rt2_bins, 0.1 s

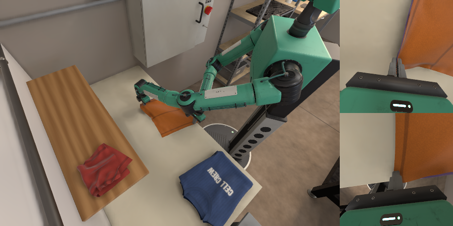R 364 156 794, 3 5 -100, 82 -57 0, 0. L 760 137 832, 4 -12 -99, -82 56 -10, 3. Base. Camera 405 824 1776, 13 -57 -81, -96 -29 5

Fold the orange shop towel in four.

0 128 128 128 128 128 128 254 128 128 128 128 127 128 241 128 128 128
